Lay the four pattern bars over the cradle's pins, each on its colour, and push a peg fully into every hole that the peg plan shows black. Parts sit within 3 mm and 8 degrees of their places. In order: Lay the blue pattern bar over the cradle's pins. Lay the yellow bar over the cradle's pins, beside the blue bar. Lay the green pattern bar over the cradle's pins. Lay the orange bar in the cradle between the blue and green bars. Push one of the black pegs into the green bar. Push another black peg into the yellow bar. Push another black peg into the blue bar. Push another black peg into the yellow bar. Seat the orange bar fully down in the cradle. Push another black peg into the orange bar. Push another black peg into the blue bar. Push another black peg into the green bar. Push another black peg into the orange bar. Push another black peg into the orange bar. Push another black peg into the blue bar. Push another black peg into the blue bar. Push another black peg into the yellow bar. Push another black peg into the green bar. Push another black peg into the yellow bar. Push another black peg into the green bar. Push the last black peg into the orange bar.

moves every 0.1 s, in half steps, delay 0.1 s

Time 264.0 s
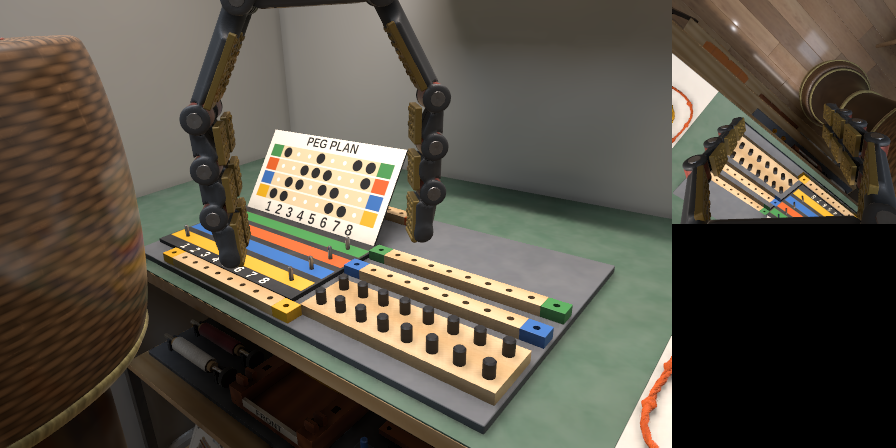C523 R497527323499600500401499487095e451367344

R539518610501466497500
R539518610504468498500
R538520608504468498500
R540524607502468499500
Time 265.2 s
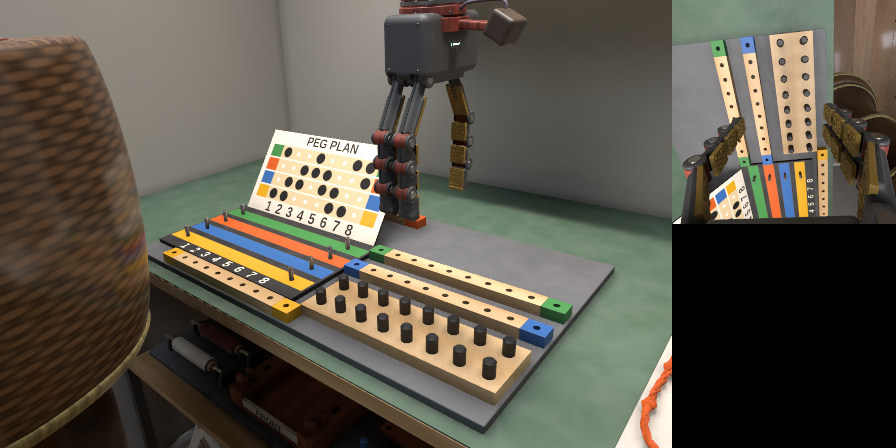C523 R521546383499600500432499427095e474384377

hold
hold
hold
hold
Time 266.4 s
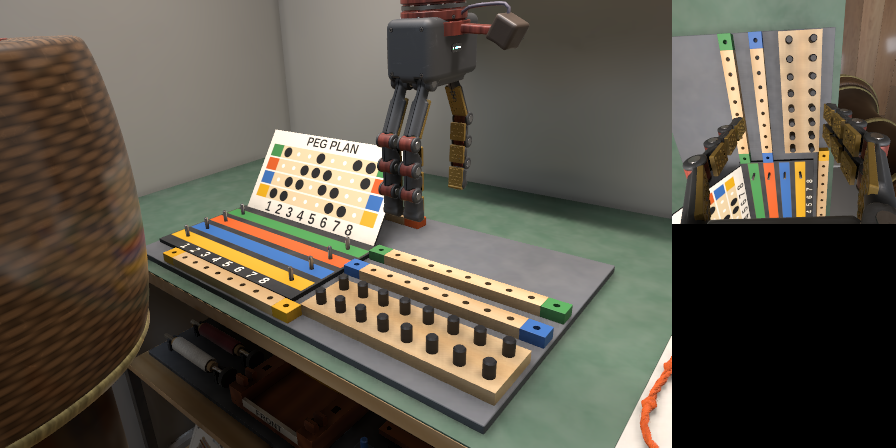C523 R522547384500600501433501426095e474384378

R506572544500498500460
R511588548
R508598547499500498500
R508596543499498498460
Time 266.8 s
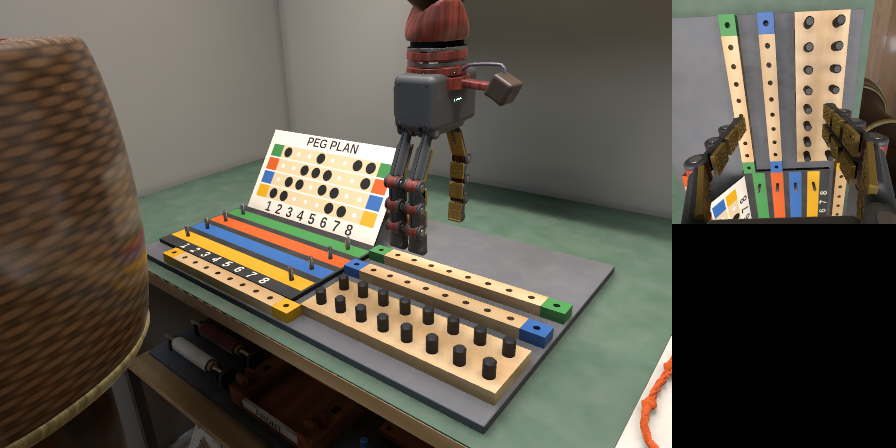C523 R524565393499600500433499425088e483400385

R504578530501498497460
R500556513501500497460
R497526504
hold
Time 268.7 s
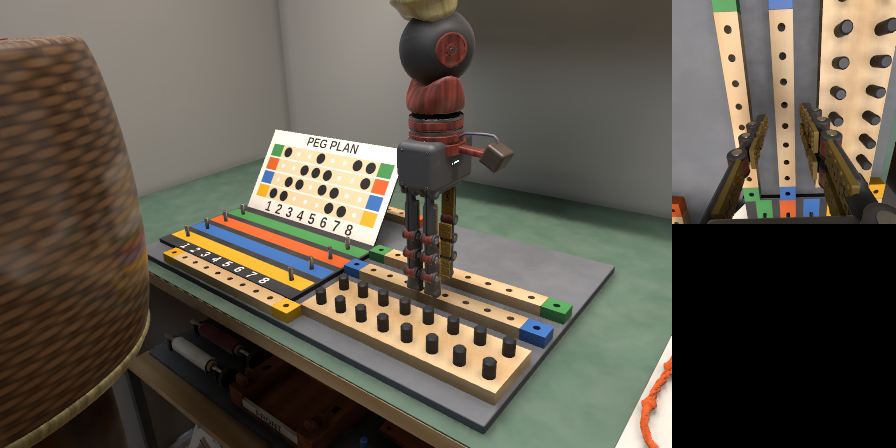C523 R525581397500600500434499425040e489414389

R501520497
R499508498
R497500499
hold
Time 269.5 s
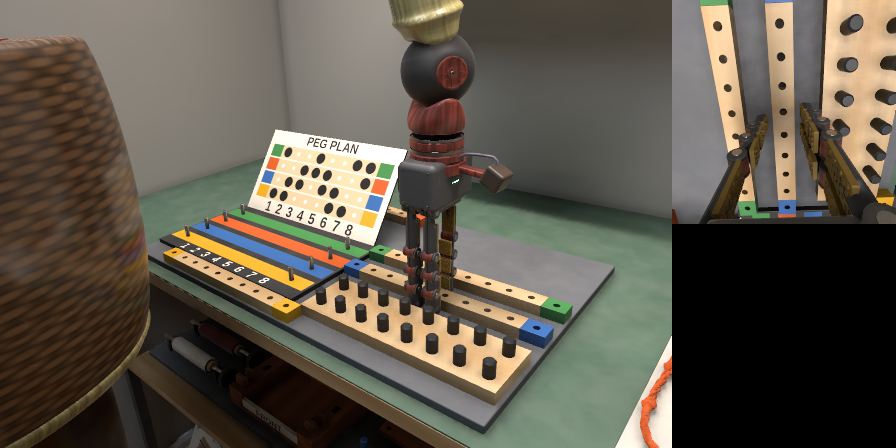C523 R525585397500600500434499425036e490417389

hold
hold
hold
hold
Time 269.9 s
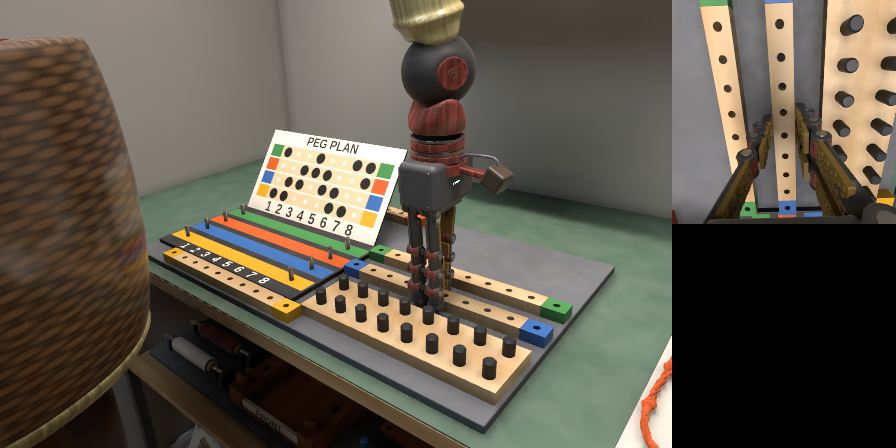C523 R525585397500600500434499425026e490417389

hold
hold
R497482499
R496458500
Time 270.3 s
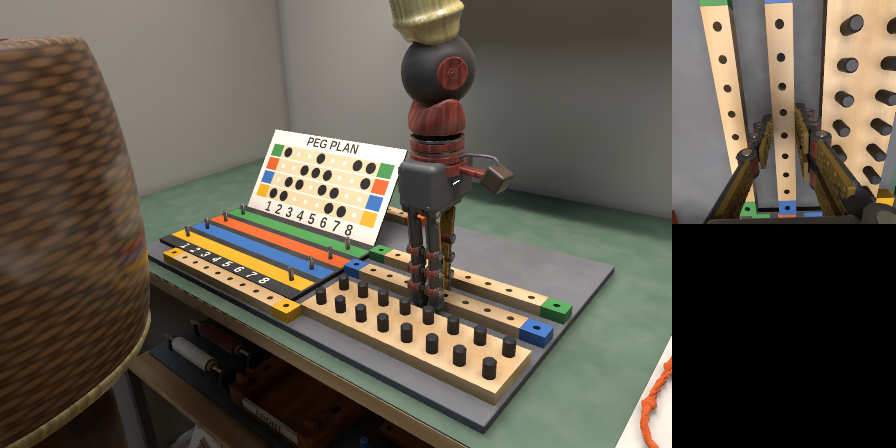C523 R525584397500600500434499425025e490416389

R483442511
R458440528
R430454544
R414474556
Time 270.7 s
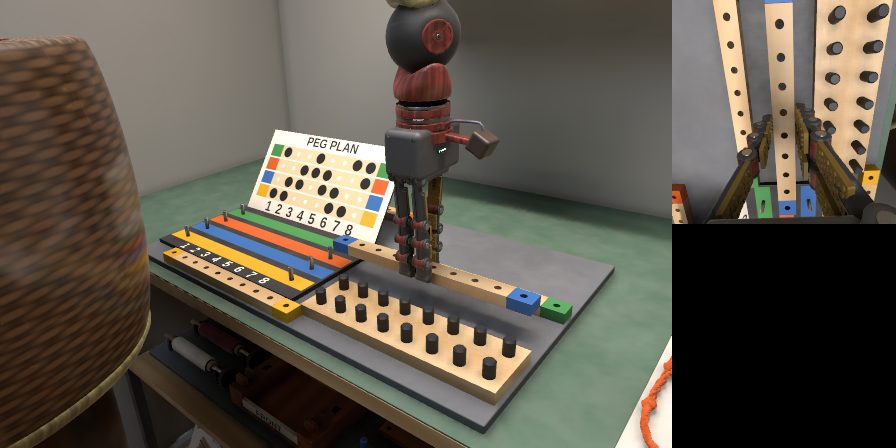C523 R518573402500600499434500425025e484405393

R405492561
R406498563
R405498561
R405496561
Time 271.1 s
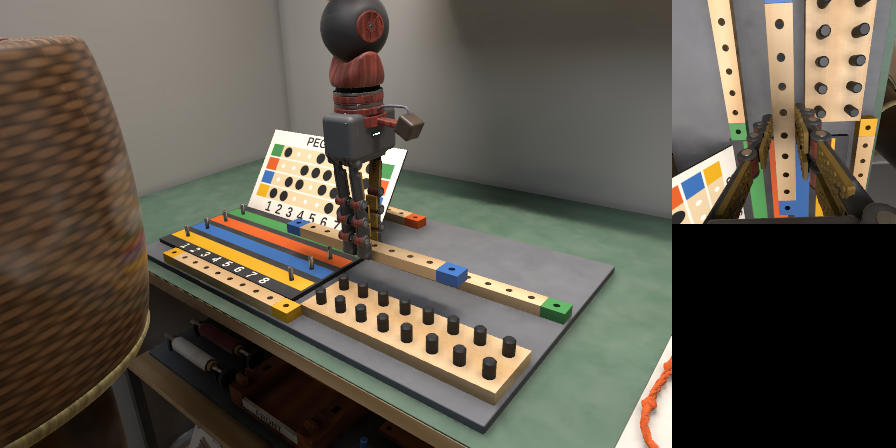C523 R499573415500600499434499425025e475402405

R403496560
R403496562
R403498562
R404498564
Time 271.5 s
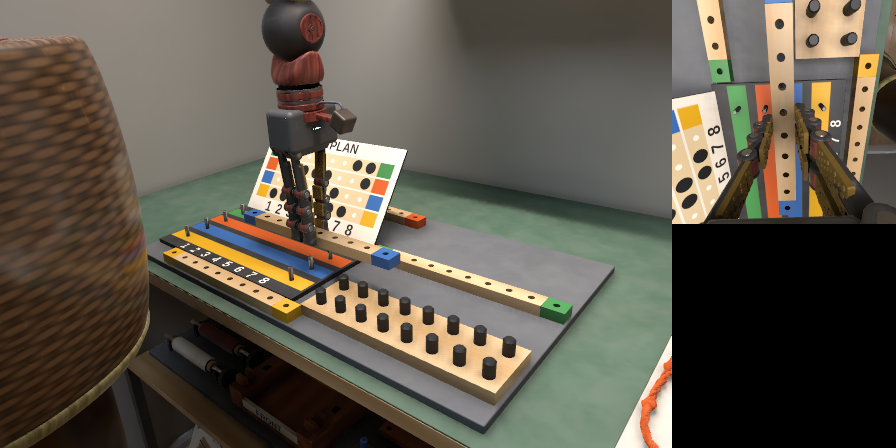C523 R479572428500600499434499425025e464400417

R404498564
R405500561
R419506552
R440514537
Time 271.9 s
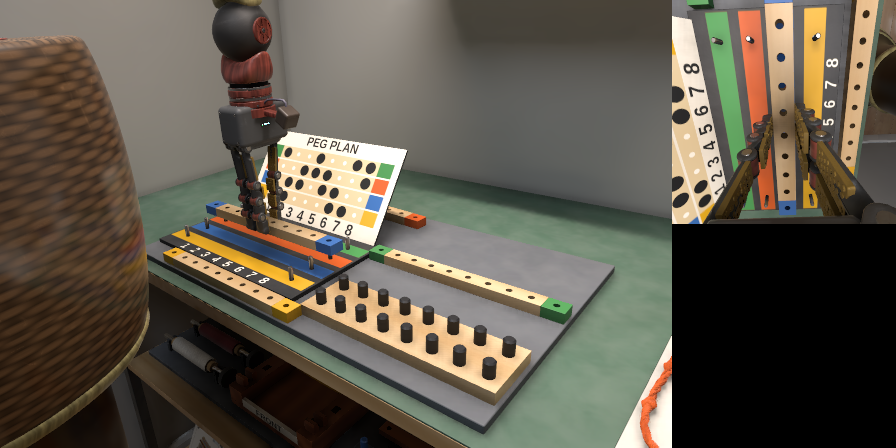C523 R461573441500600499434499425025e450401429

R465516520
R486508507503500501500
hold
hold
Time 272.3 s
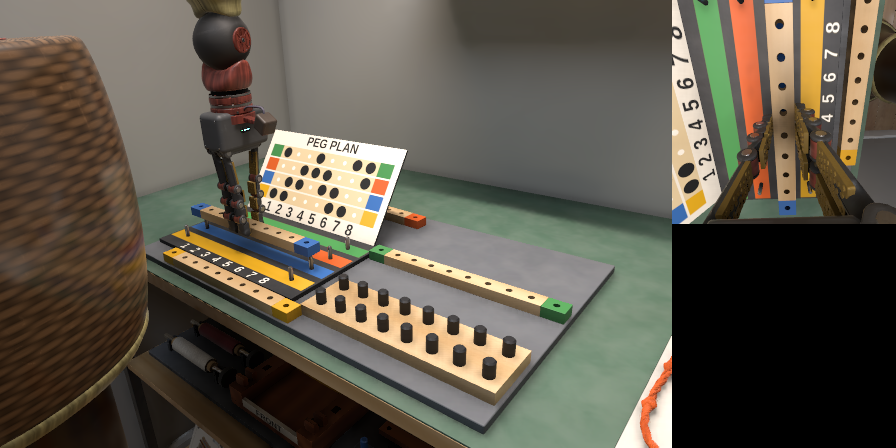C523 R457575444500600500434500425025e448403433

hold
hold
hold
R503498501
Re518500518
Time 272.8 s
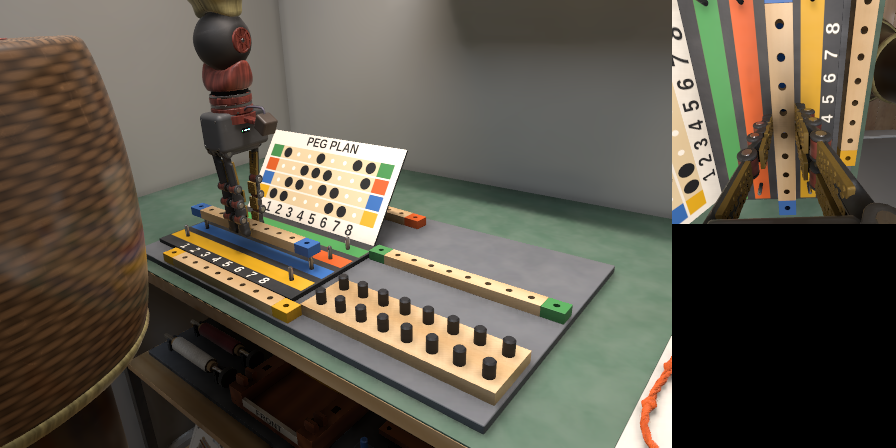C523 R457576444500600500434500425025e448403433

hold
hold
R501502497
R503508496498500501500
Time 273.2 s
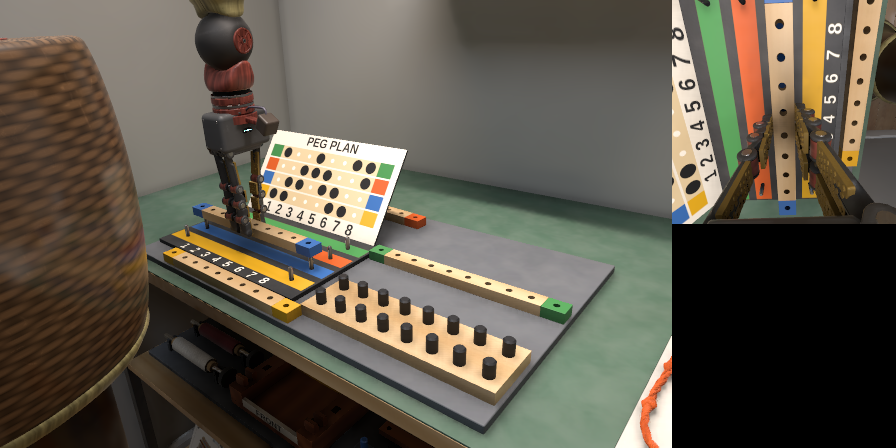C523 R457576444500600500434500425025e449403433

R502510499
R502508499
R499510498
R499516498
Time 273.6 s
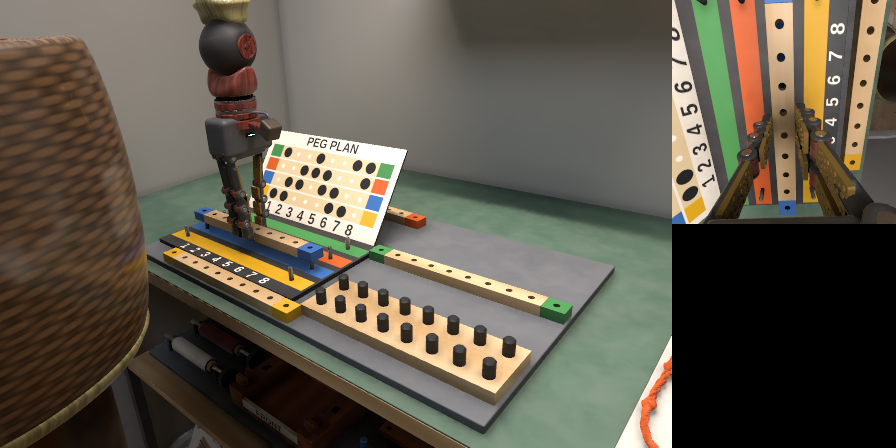C523 R458578444499600499434499425025e450406434

R499520498
R499520498
R499512498
hold
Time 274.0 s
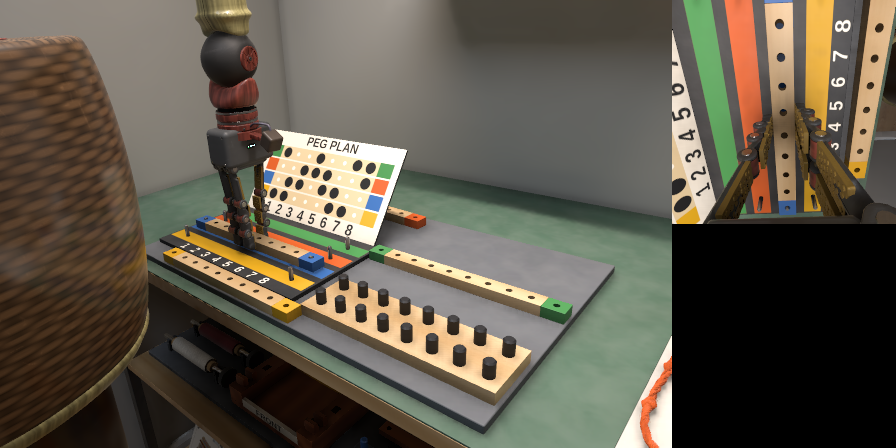C523 R458583444499600499434499425026e450410435

hold
R499500498500500500510
R499500498500500500504
R499496498
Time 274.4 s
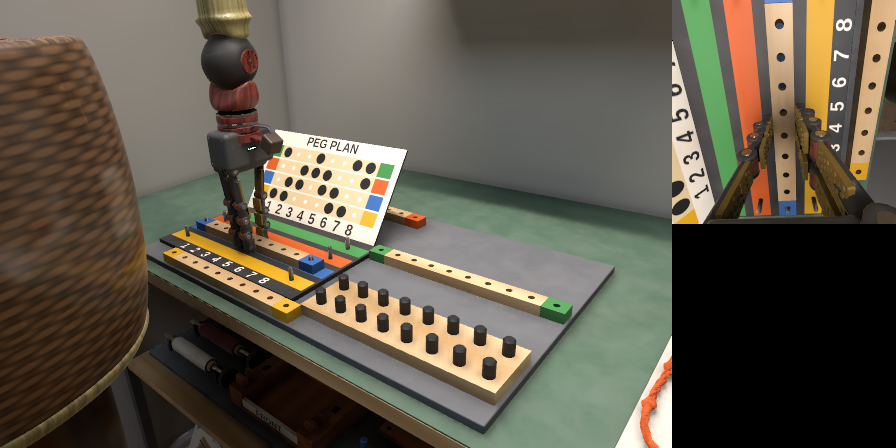C523 R458583444499600499434499425025e450410435

R499480498
R498460492500500500512
R492450470
R487456446
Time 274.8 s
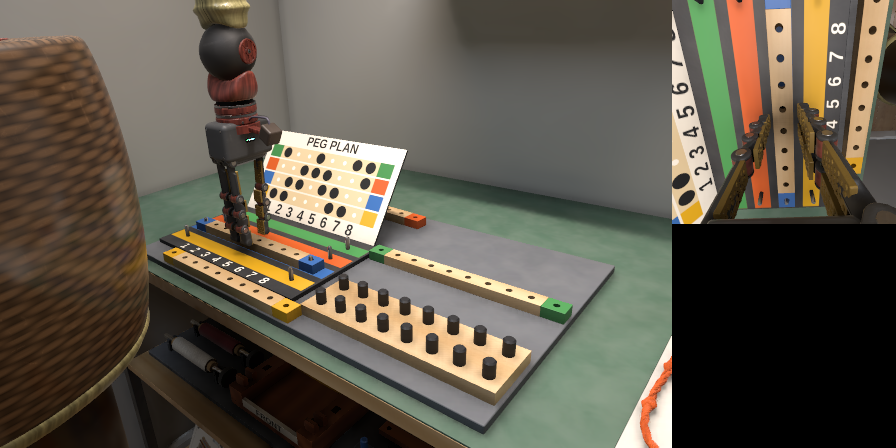C523 R457577442500600499434499425029e449404432

R481472422
R481488409
R479502403
R481510413
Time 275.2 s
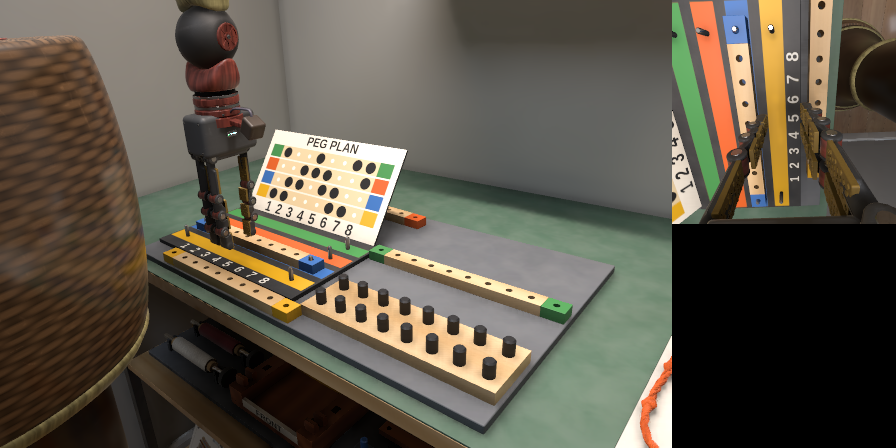C523 R453574424499600499434499425040e447401418

R484518436499498498500
R491522464
R497516486
hold
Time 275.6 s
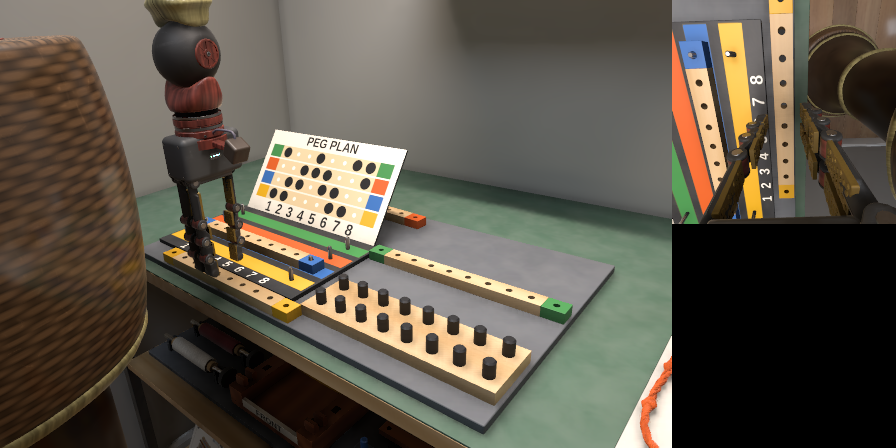C523 R450578415500600499434499425040e442406408

hold
R500496500
Re572494563
hold
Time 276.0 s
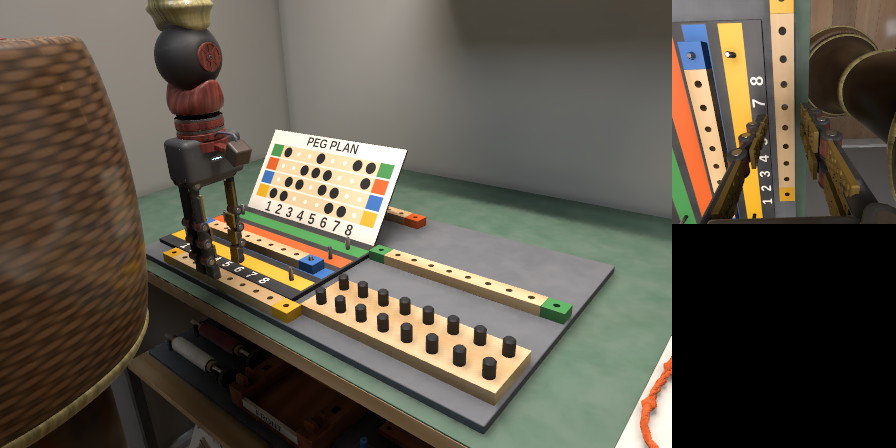C523 R451578416500600499434499425040e441406407

hold
R497510499
R497522499500502500500
R496524497
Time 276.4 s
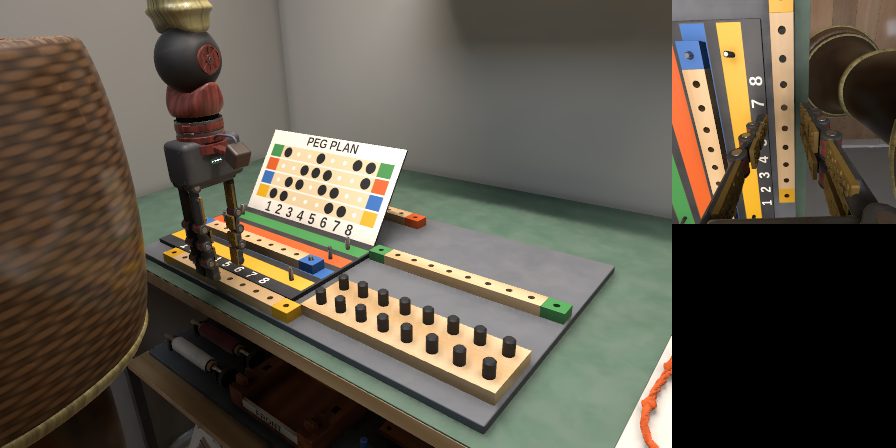C523 R451581415500600499434499425040e441408407

R499516498
R499506498
hold
hold
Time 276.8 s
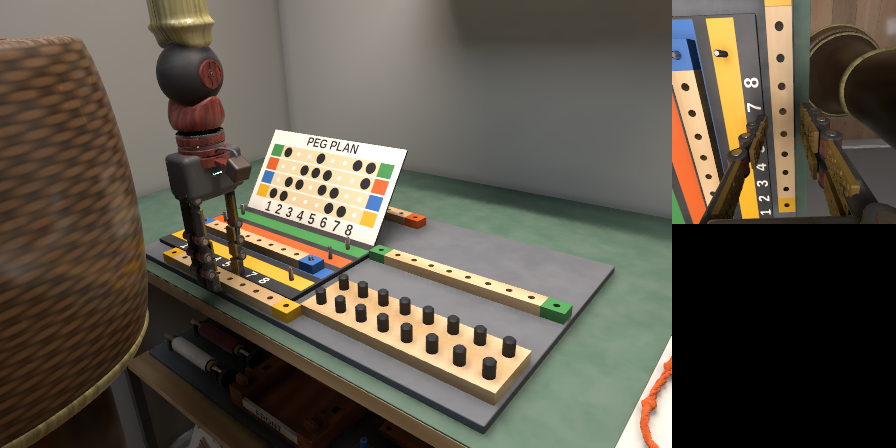C523 R450583415500600499434499425040e441411407

R500496500500500500460
R500498500
hold
hold
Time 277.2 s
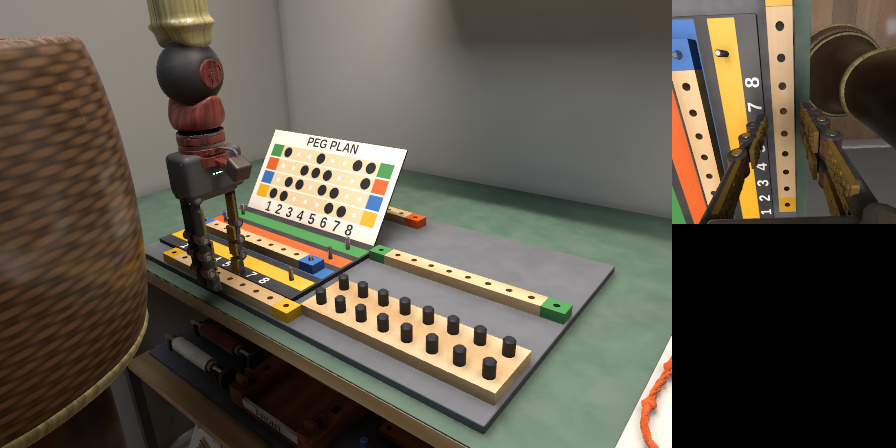C523 R451583416500600499434499425037e441411408

hold
hold
hold
hold
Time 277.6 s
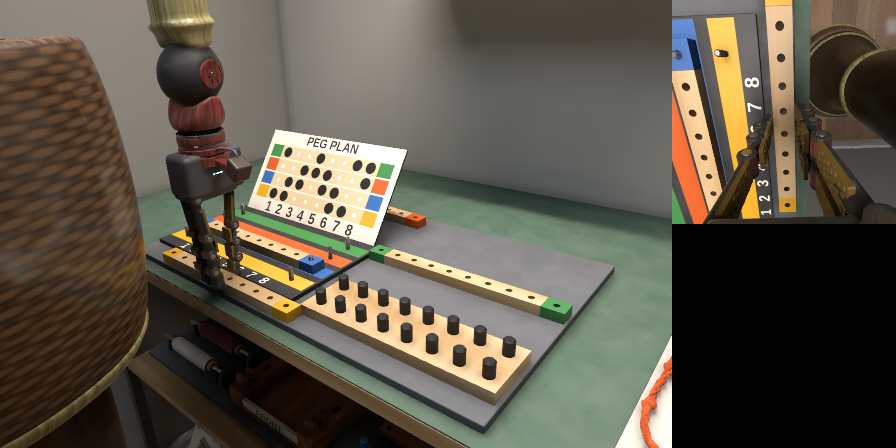C523 R451583415500600499434499425026e441411408

hold
hold
R499494498
R499474498
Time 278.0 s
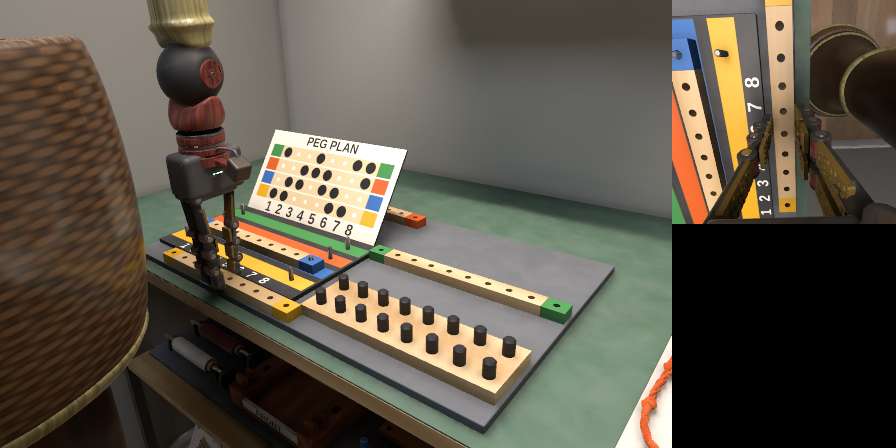C523 R451583416500600499434499425025e441411408

R499454503
R499442525
R498446550
R498466577
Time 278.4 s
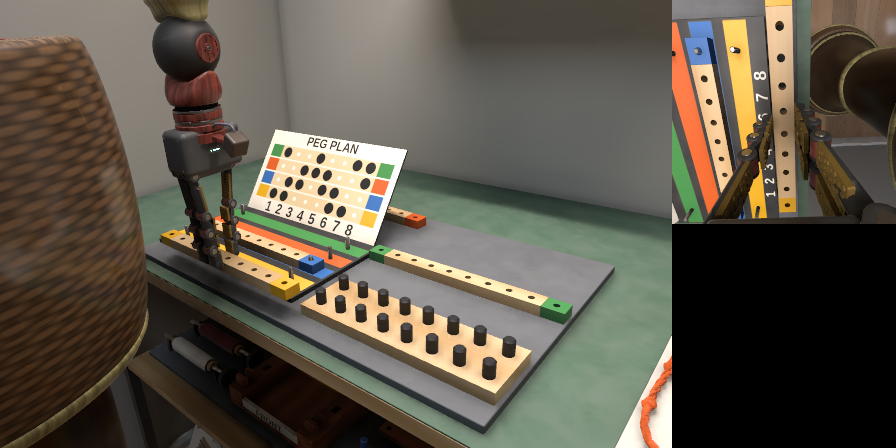C523 R451573421500600499434499425025e439401410

R496490587
R496510573
R496518547
R497514517503500501500
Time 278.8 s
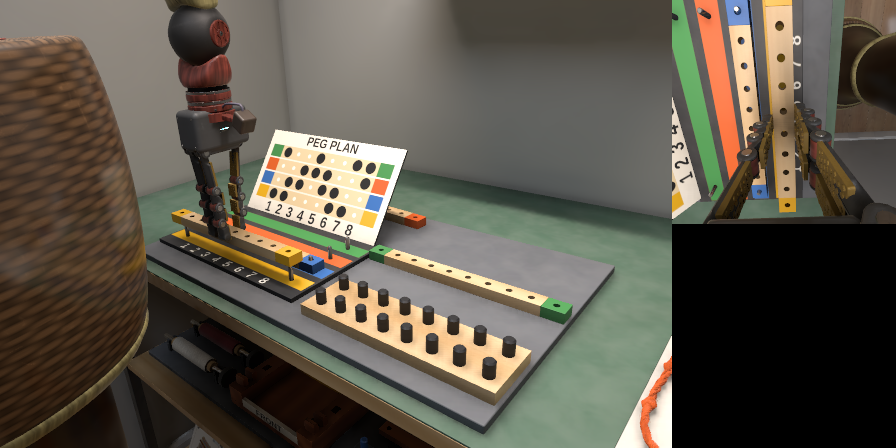C523 R451574436500600498434498425025e438402421

hold
R500498496
hold
hold
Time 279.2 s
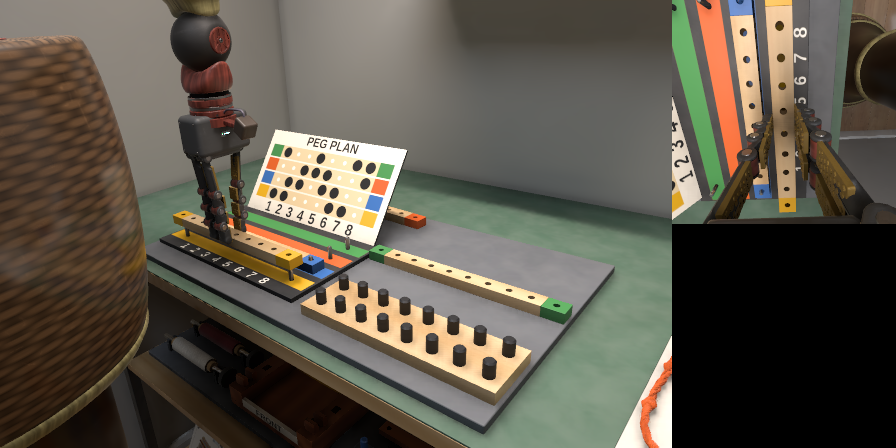C523 R450575436500600499434499425025e439403422

hold
R500500500
R500504500
R499506498
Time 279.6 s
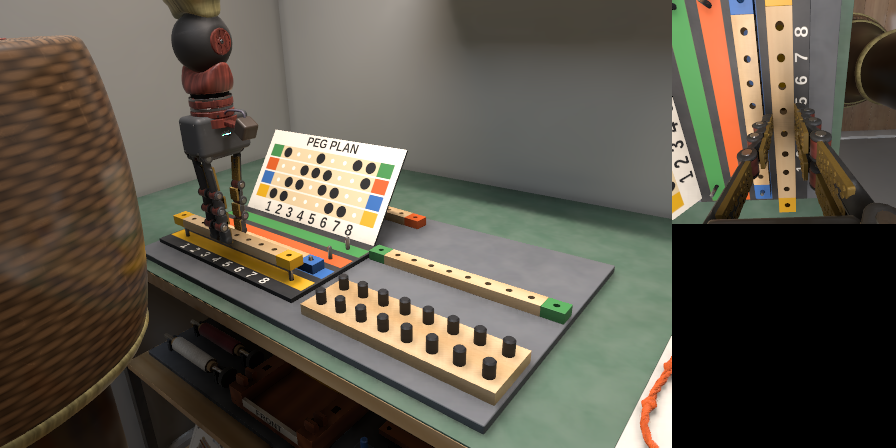C523 R450576436500600499434499425025e440404422

R499506498
R499510498
R499518498
R499522498
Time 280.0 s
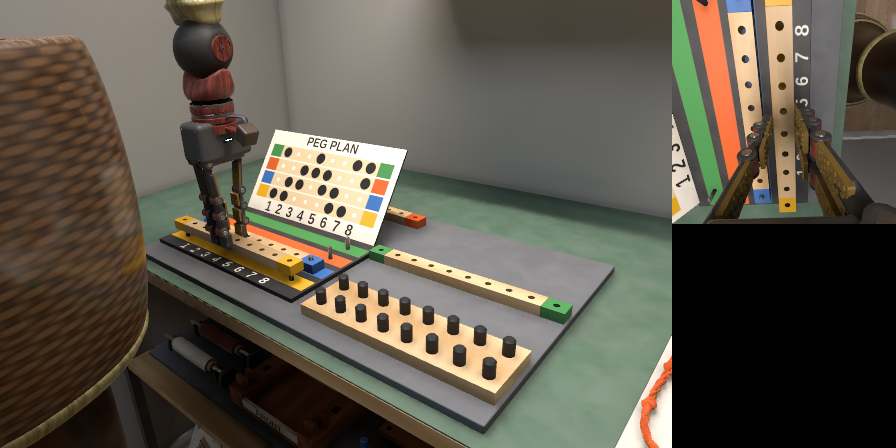C523 R451579436500600499434499425025e440406423

R499520498
R499510498
R499502498
R499500498502500499500
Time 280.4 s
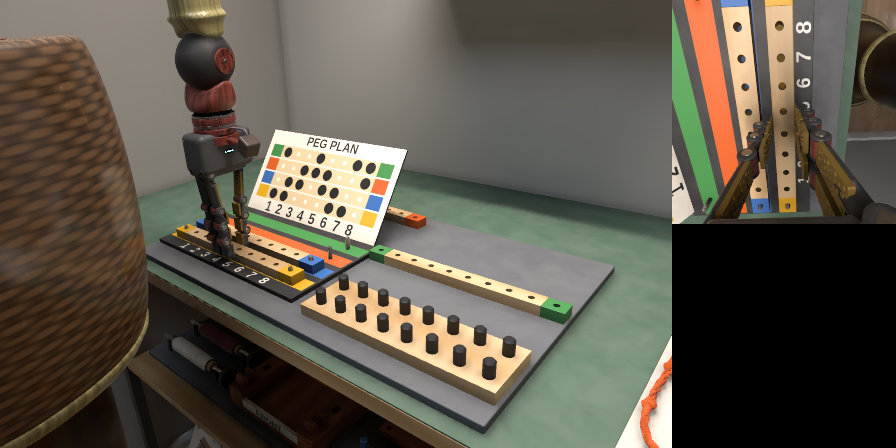C523 R451582436500600499434499425025e441409424

hold
hold
R499500498500500500510
R499500498500500500504
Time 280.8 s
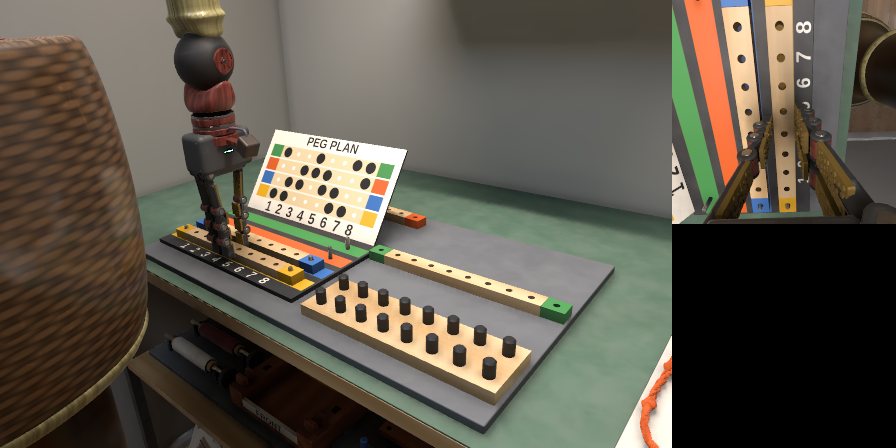C523 R450582436500600499433499425025e441409424

R499496498
R501478497
R509458496500500500510
R536454487
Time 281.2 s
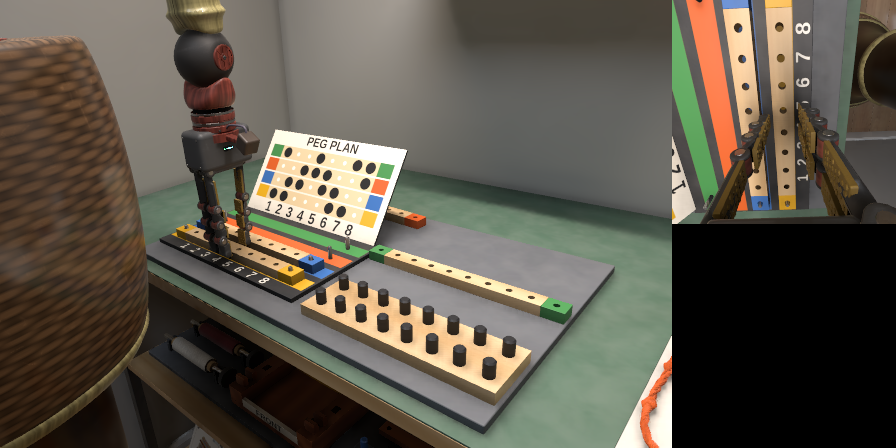C523 R451578436500600499434499425032e440406423

R566466476
R589480469
R599492466
R604498466
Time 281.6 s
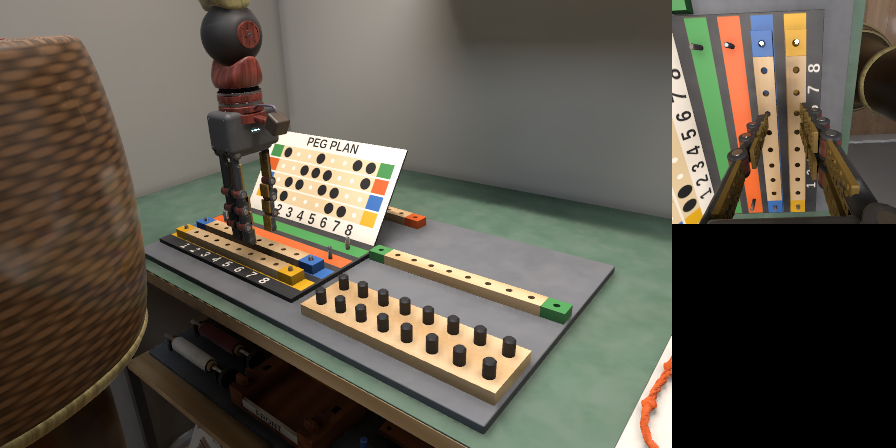C523 R467573431499600499433499425040e450402415

R603498464
R603496464
R601496465
R600498463
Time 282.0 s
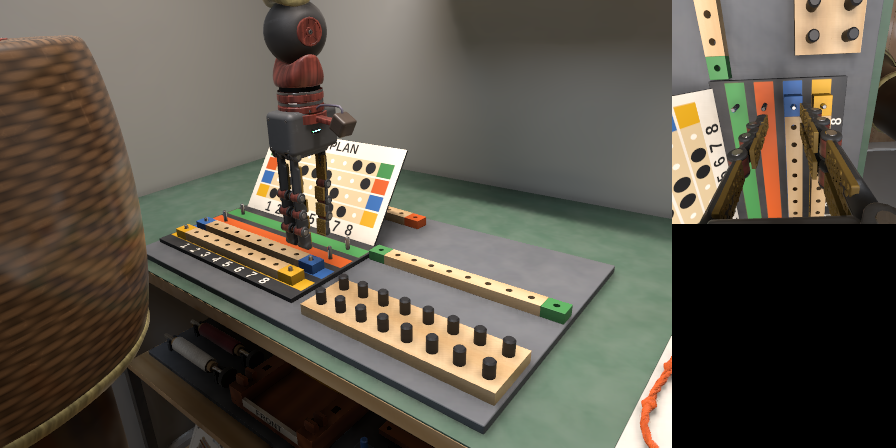C523 R489573423499600499433499425040e462405407

R601498465
R599498466
R600496468
R599496466
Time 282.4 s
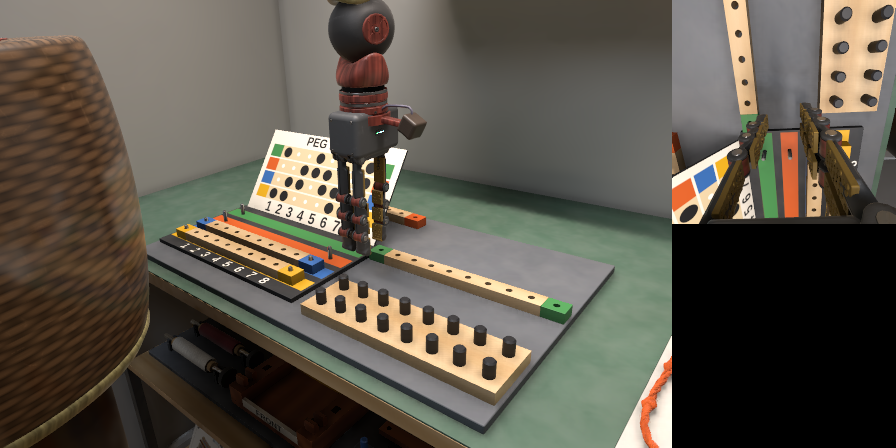C523 R510574416499600499433499425040e472408400

R599496466
R597502467
R589508469
R564518477
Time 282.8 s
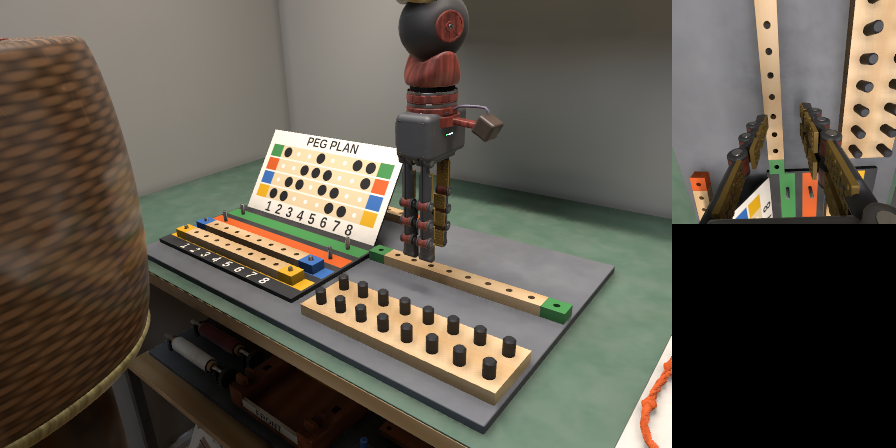C523 R530575409499600499434499425040e481415394

R538524486501500497500
R513516494
hold
hold
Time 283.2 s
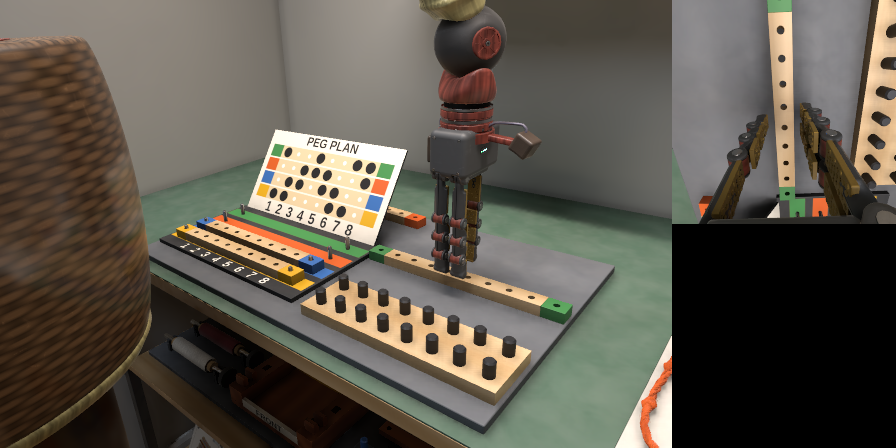C523 R536578408499600500434499425040e484419393

R496496500
hold
hold
R497498499
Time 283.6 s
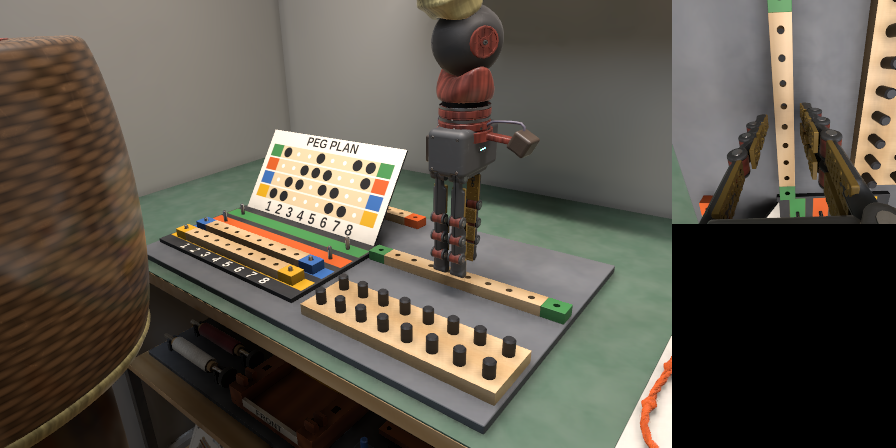C523 R536578408500600500434499425040e484419393

hold
hold
hold
R497512499
R496526497500498500500
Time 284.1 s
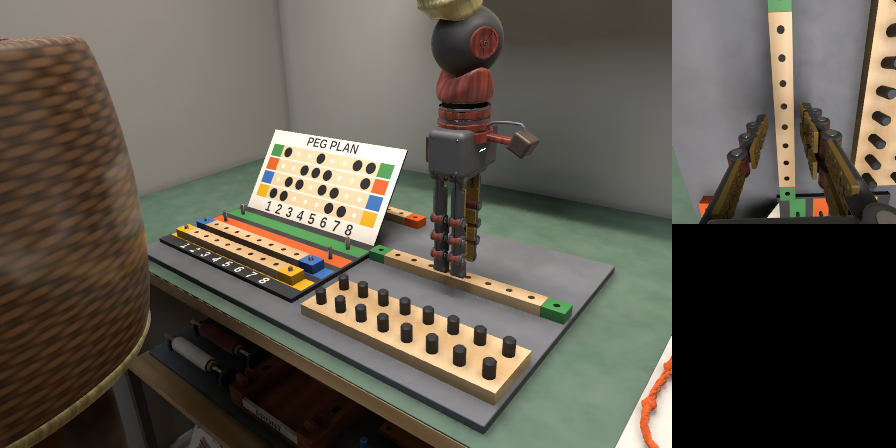C523 R536579408500600500434500425040e484420393

R495530498
R497520499
R497508499
hold
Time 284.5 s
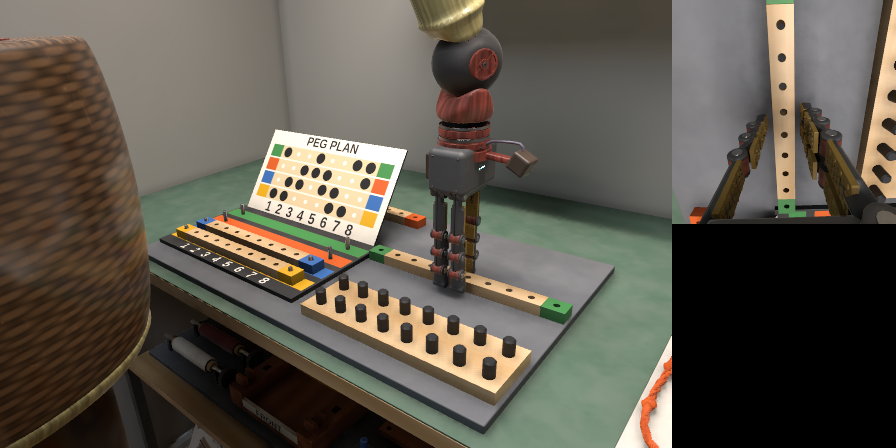C523 R535585408499600499434499425040e485424393

hold
R497496499500500500460
hold
hold
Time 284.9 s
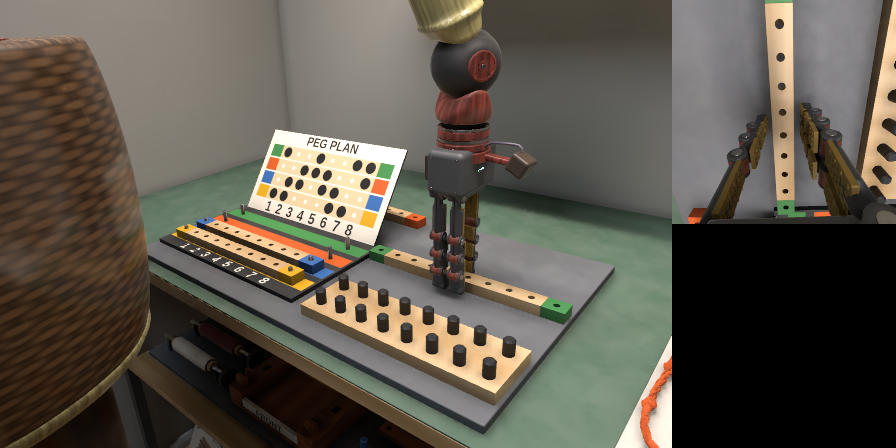C523 R535585407499600499434499425040e485424393

hold
hold
hold
hold
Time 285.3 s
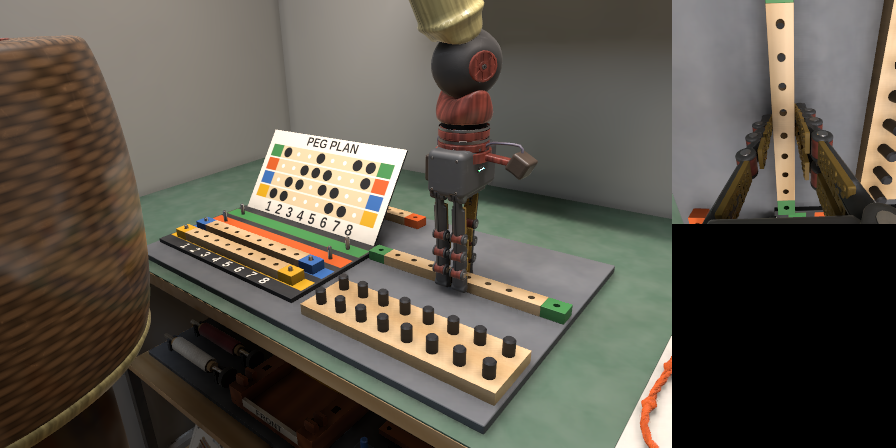C523 R535585408499600499434499425026e485424393

hold
hold
hold
R497492499
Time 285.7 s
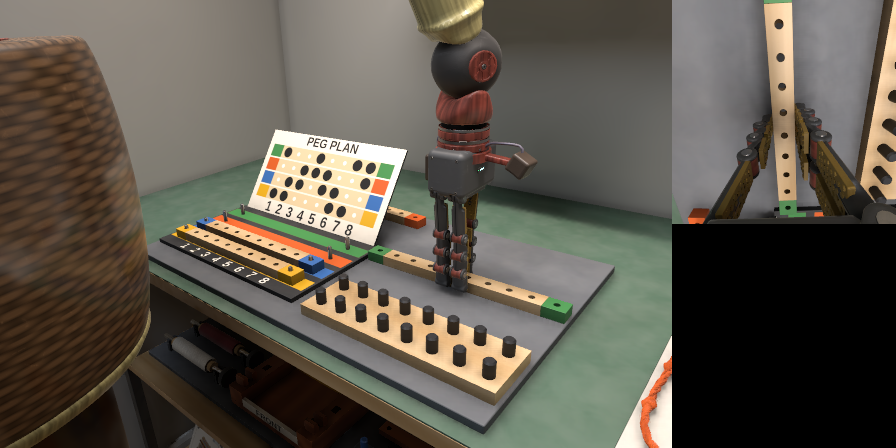C523 R535585407499600499434499425025e485424393

R498470501
R500446500
R507436505
R508444512
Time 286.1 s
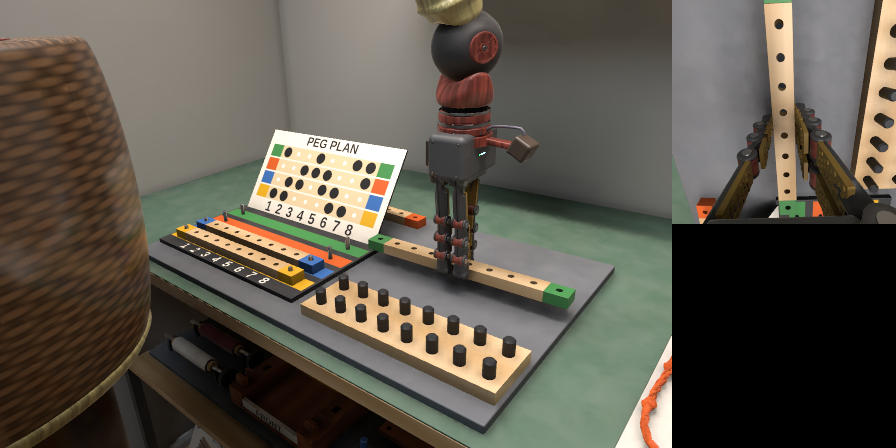C523 R536577408500600500434500425025e483418393

R492466529
R466486544
R435498557
R414496565
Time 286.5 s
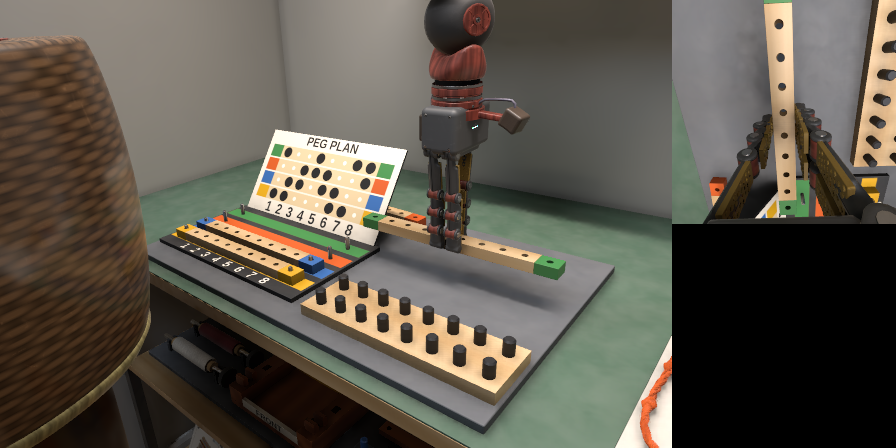C523 R531573416499600499434499425025e479414398

R404494568
R403496564e454490547
R404498564501502502500
R405498565
